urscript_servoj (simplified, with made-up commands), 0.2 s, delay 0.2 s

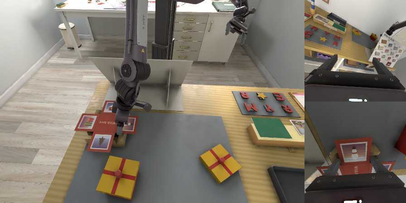R joints 8 93 -79 66 -33 17 -133, 97 -730 87, -21 -12 -97, 49 -87 0, 93. L joints -7 57 -27 120 -38 11 -124, 350 53 234, 19 -90 -39, -83 -36 43, 110. Torso joints 891. Base. Camera 412 -973 631, -37 57 -74, 84 54 0
right: servoj([0.1477, 1.6289, -1.3783, 1.1509, -0.5715, 0.2928, -2.3169])
right: rq_move(38)
left: servoj([-0.1231, 0.9915, -0.4772, 2.0910, -0.6600, 0.1969, -2.1563])
left: rq_move(0)
set_torso([0.891])
set_base([0.000, 0.000, 0.0000])

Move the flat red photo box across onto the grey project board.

right: servoj([0.1472, 1.6061, -1.3752, 1.1278, -0.5750, 0.2915, -2.3228])
right: rq_move(13)
set_base([0.000, 0.000, 0.0003])
